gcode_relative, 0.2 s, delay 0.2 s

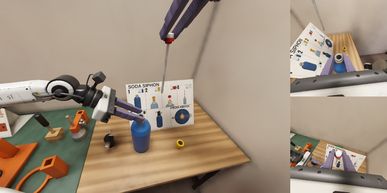R 501 51 522, 57 44 -69, 61 -80 -1, 31. L 410 124 244, 36 -71 -60, -89 -46 0, 34. Base. Camera 154 25 542, 77 22 -60, 28 -96 0

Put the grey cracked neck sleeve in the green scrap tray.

T1 G91 G1 X0.0 Y0.0 Z0.0 A0.0 B0.0 C0.0 S20.6
T2 G91 G1 X-0.1 Y0.4 Z27.0 A0.0 B0.0 C0.0 S24.5
